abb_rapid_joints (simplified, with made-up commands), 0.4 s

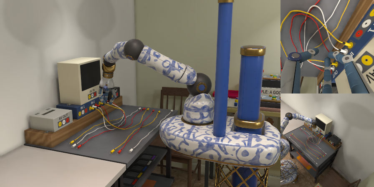R joints -25 58 -64 84 58 61 -40, 631 -130 143, 19 -8 -98, 97 -12 20, 21, tips 0 -34 147, 9 5 146, -9 6 146. Torso joints 543. Base. Camera -211 1329 608, 38 -89 -25, -92 -39 -2
MoveAbsJ [-24.7,57.8,-63.9,83.6,58.3,60.7,-39.6], v10, fine, tool0;
g_MoveTo 21.2;
Set_thumb [0.0,-34.1,146.8];
Set_index [9.2,5.4,146.3];
Set_middle [-9.2,5.8,146.4];
Set_torso [542.9];
Set_base [0.0,0.0,0.0];

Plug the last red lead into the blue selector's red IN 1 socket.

MoveAbsJ [-24.0,57.7,-64.6,84.1,57.6,61.5,-37.9], v40, fine, tool0;
g_MoveTo 21.9;
Set_thumb [0.0,-34.0,146.2];
Set_index [9.2,5.8,146.5];
Set_middle [-9.7,6.0,146.6];
Set_base [0.0,-0.1,0.0];
